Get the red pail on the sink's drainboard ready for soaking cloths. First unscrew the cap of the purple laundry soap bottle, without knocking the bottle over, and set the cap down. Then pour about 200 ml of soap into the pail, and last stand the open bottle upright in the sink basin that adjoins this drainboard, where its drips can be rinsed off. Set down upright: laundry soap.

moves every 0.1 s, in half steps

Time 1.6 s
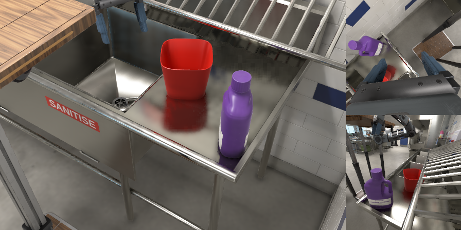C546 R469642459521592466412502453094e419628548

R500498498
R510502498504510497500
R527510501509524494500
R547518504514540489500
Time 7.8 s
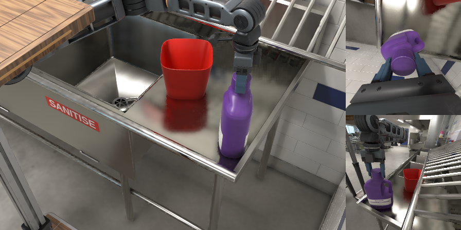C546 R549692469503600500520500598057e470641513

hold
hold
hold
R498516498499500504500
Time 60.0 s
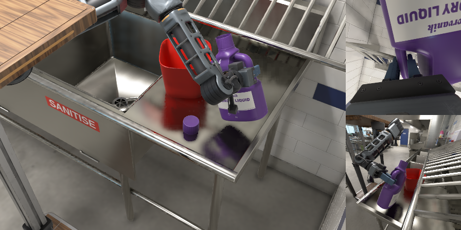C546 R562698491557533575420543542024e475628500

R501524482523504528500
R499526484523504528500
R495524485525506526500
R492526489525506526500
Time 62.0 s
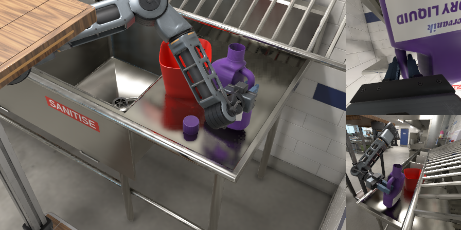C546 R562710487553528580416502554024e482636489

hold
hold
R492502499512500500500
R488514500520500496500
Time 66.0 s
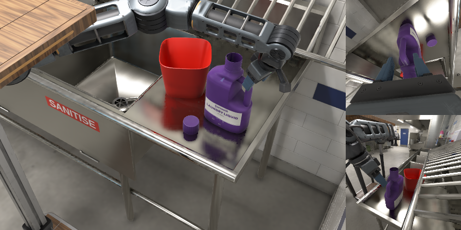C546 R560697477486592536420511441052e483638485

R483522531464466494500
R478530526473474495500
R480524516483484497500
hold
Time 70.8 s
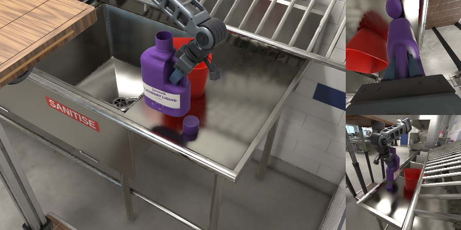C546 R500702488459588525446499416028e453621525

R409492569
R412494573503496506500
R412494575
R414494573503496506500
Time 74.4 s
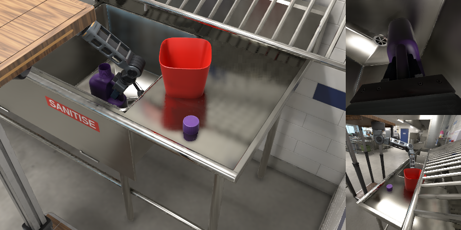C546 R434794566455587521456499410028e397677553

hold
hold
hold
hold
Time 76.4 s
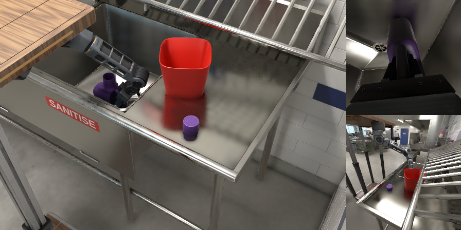C546 R436806565454586522456499410028e398694547

hold
R501498496502500502526
R499504496499500496500
hold
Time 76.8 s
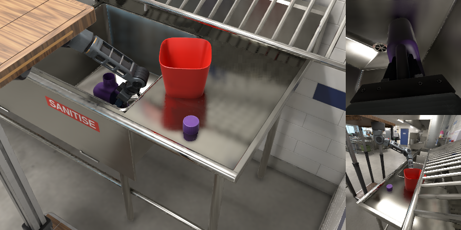C546 R436806565454586522456499410028e397694548

R501504496
hold
hold
hold
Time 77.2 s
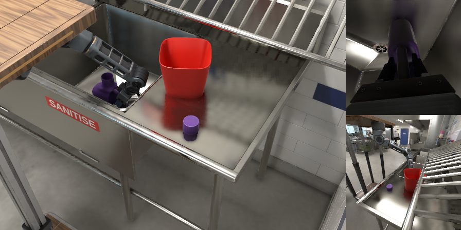C546 R437807565455587522456499410046e397694547

hold
hold
Re495510495
Re477532486
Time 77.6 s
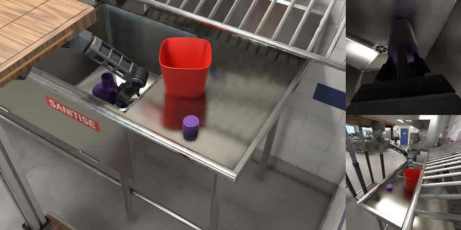C546 R436807564455587522456500410054e397695547

R497500496e468550479
Re463558474
R497500496498500502500e466560468
Re469562463
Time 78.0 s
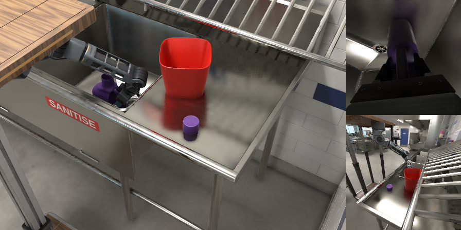C546 R437806564455587522456500410054e389705542

R495502497e473560462
R499498496498500498500e475550464
R506482491494500491500e470526481
R516460487491500483500e463500497
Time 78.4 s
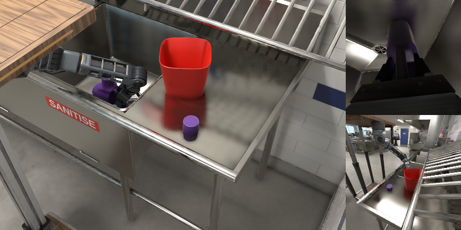C546 R437805564457588520456499410054e383715536

R526438485487500476500e452484507
R530422484485500472500e448480507
R524412486485500472500e448478507
R516406487488500478540e453476509
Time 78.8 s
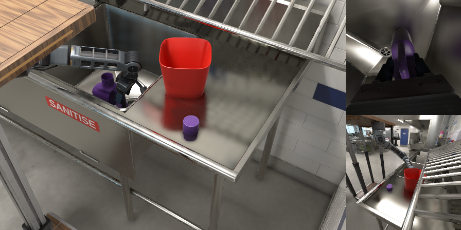C546 R442793561473595513456499410054e372711537

R508400490491500483500e461490499
R503400491492500489500e470506489
R495400493495500495500e481510487
R491400494e491508494
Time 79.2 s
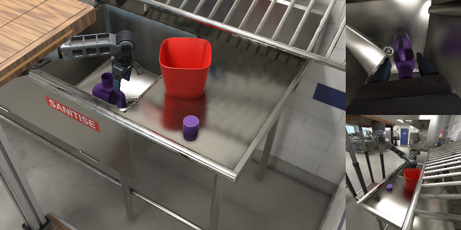C546 R443770560484598507455499410073e366711535

R489400496e496498501
R489406496e502498502
R491424497e503494506
R495448495e503492508
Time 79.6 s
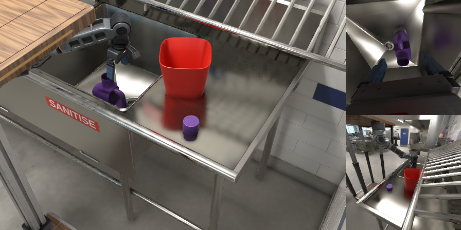C546 R441751560484598507455499410094e365710536

R497472496
hold
hold
hold
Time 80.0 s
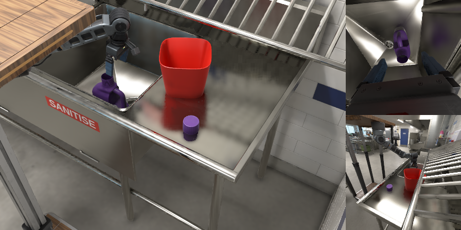C546 R440748560484598507456499410094e365709536

hold
R502498498
hold
R502498498
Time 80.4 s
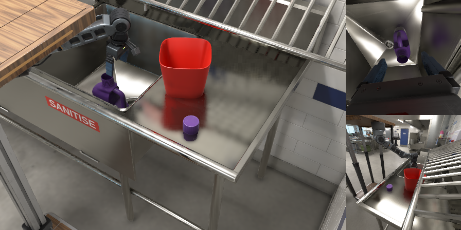C546 R441748560484598507456499410094e365709537

hold
hold
hold
hold
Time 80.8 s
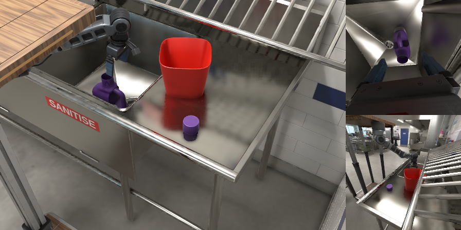C546 R441748560484598507456499410094e365709537

hold
hold
hold
hold
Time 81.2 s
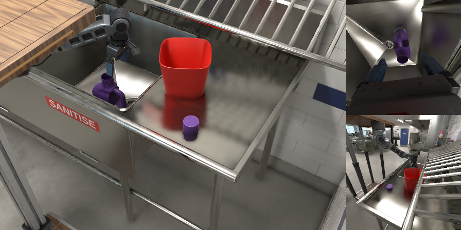C546 R441748560484598507456499410094e365709537

hold
hold
hold
hold
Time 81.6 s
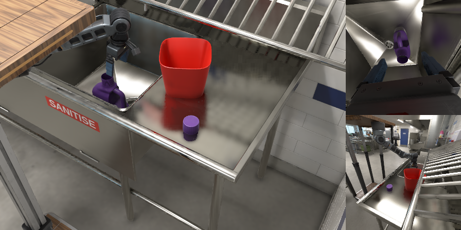C546 R441748560484598507456499410094e365709537

hold
hold
hold
hold
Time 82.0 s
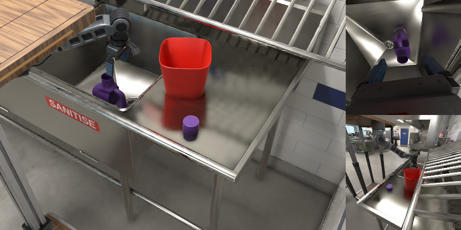C546 R441748560484598507456499410094e365709537

done
